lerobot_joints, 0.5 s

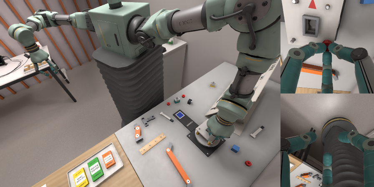R joints 105 67 -100 121 -118 110 18, 397 -334 314, 0 0 -100, -100 0 0, 44, tips 0 -30 146, 26 15 146, -26 15 146. L joints -21 118 -67 112 5 5 27, 115 601 128, 0 0 -100, -40 91 0, 6, tips 0 11 147, 10 -5 147, -9 -6 147. Torso joints 440. Base. Camera 469 580 725, -44 -53 -72, -66 74 -14
{"right_j1.pos": 105.4, "right_j2.pos": 67.0, "right_j3.pos": -99.9, "right_j4.pos": 121.2, "right_j5.pos": -118.5, "right_j6.pos": 110.2, "right_j7.pos": 18.3, "right_grip.pos": 31, "right_thumb_x.pos": 0.0, "right_thumb_y.pos": -29.9, "right_thumb_z.pos": 146.3, "right_index_x.pos": 26.0, "right_index_y.pos": 15.2, "right_index_z.pos": 146.2, "right_middle_x.pos": -25.9, "right_middle_y.pos": 15.2, "right_middle_z.pos": 146.2, "left_j1.pos": -20.7, "left_j2.pos": 118.3, "left_j3.pos": -67.0, "left_j4.pos": 112.2, "left_j5.pos": 4.8, "left_j6.pos": 4.7, "left_j7.pos": 27.4, "left_grip.pos": 4, "left_thumb_x.pos": 0.0, "left_thumb_y.pos": 11.1, "left_thumb_z.pos": 147.0, "left_index_x.pos": 9.6, "left_index_y.pos": -5.5, "left_index_z.pos": 146.5, "left_middle_x.pos": -9.3, "left_middle_y.pos": -5.5, "left_middle_z.pos": 146.9, "t1.pos": 439.7, "forward.pos": 0.0, "left.pos": 0.0, "turn_left.pos": 0.0}

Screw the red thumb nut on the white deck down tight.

{"right_j1.pos": 105.4, "right_j2.pos": 67.0, "right_j3.pos": -99.9, "right_j4.pos": 121.2, "right_j5.pos": -118.5, "right_j6.pos": 110.2, "right_j7.pos": 18.3, "right_grip.pos": 31, "right_thumb_x.pos": 0.0, "right_thumb_y.pos": -30.6, "right_thumb_z.pos": 145.9, "right_index_x.pos": 26.2, "right_index_y.pos": 15.5, "right_index_z.pos": 146.3, "right_middle_x.pos": -26.2, "right_middle_y.pos": 15.5, "right_middle_z.pos": 146.3, "left_j1.pos": -25.4, "left_j2.pos": 118.3, "left_j3.pos": -64.6, "left_j4.pos": 111.8, "left_j5.pos": 36.7, "left_j6.pos": 5.2, "left_j7.pos": 59.7, "left_grip.pos": 4, "left_thumb_x.pos": 0.0, "left_thumb_y.pos": 11.0, "left_thumb_z.pos": 147.0, "left_index_x.pos": 9.9, "left_index_y.pos": -5.9, "left_index_z.pos": 147.3, "left_middle_x.pos": -9.3, "left_middle_y.pos": -5.4, "left_middle_z.pos": 146.9, "t1.pos": 439.7, "forward.pos": 0.0, "left.pos": 0.0, "turn_left.pos": 0.0}
